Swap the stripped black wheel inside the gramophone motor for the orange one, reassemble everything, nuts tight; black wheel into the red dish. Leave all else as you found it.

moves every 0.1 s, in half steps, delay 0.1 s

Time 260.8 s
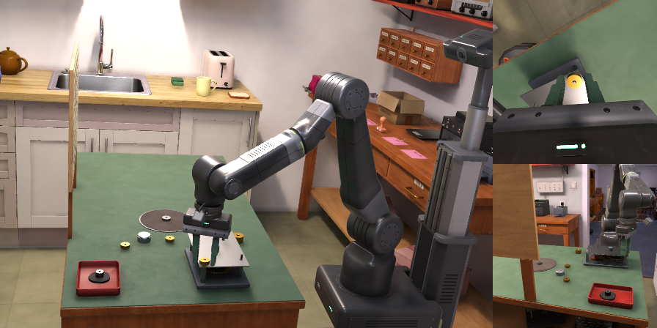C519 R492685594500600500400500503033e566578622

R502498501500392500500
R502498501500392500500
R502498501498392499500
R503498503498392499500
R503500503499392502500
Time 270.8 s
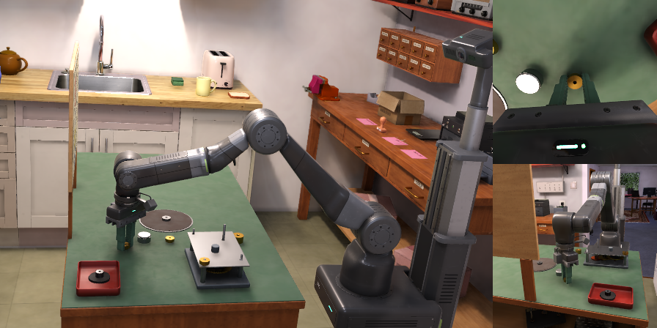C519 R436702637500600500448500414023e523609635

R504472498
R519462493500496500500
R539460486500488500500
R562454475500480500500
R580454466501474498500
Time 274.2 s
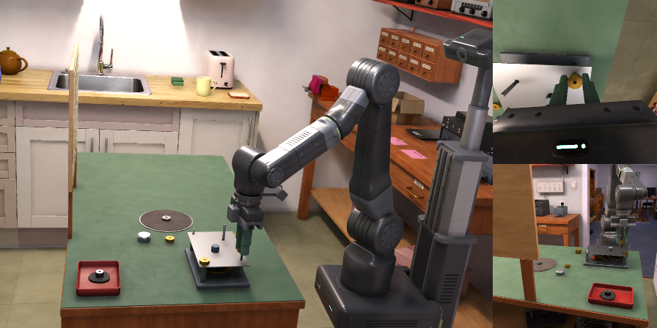C519 R515680604500600499537500407023e586570634

R499510502502500501500
R500508500
R500508500500500500500
R500510500
R500510500
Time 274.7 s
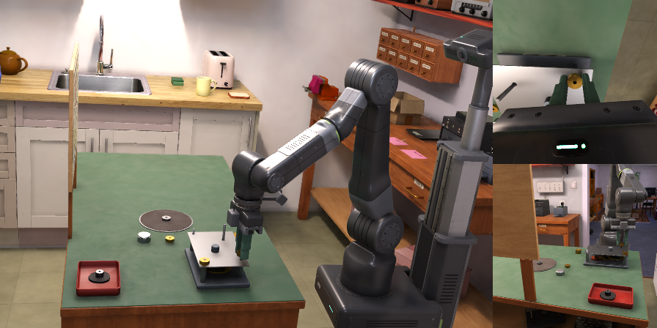C519 R515683605500600500537500407023e584570633

R500506500
hold
R500502500
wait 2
R499502502500546500500
R500502500500592500500
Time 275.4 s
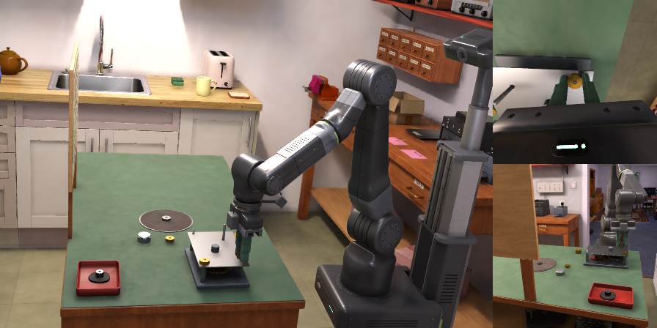C519 R515685605500600500537500407023e583570632

R500502500500608500500
R500502500500610500500
R500502500502610501500
R499502502500610500500
R499502502500610500500
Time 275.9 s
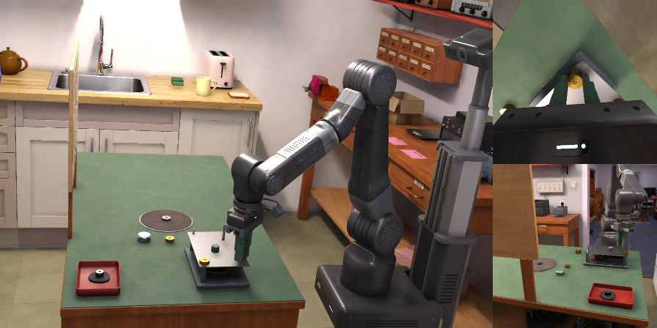C519 R515685605500600500444500417023e583570632

R499502502502608501500
R500502500500608500500
R500502500500610500500
R500502500500610500500
R500502500500610500500
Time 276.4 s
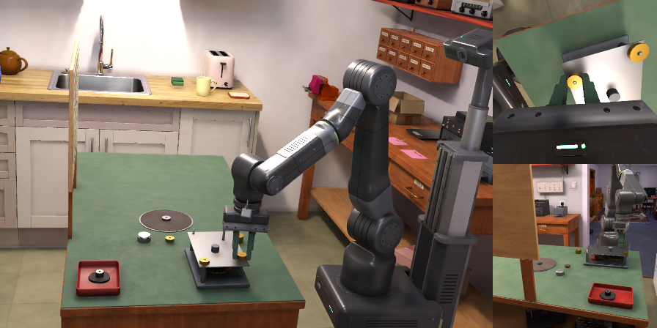C519 R515685605500600500400500505023e583570632

R500502500500610500500
R500502500500610500500
R500502500500610500500
R500502500500610500500
R500502500500610500500
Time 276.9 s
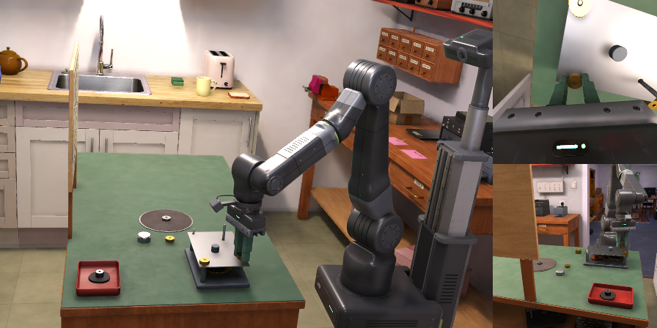C519 R515685605500600500454500589023e583570632

R500502500500610500500
R500502500500610500500
R500502500500610500500
R500502500500610500500
R500502500500610500500
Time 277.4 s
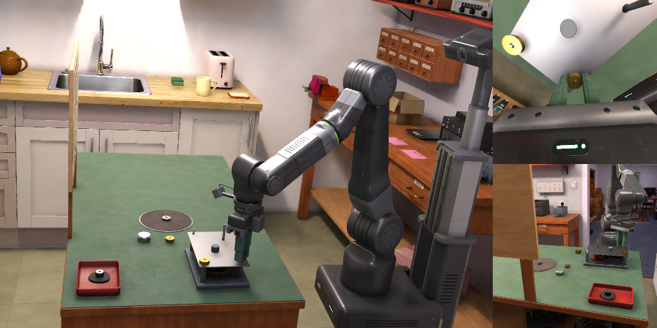C519 R515685605500600500554500584023e583570632

R500502500500608500500
R500502500500608500500
R500502500500610500500
R500502500500610500500
R500502500500610500500
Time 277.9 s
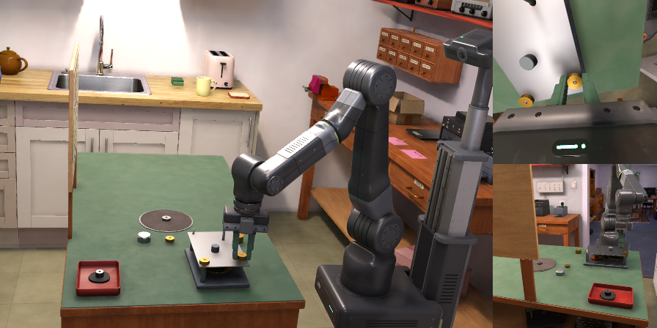C519 R515685605500600500600500497023e583570632

R500502500500602500510
R500502500500564500500
hold
R500502500500504500500
R500500500500494500500
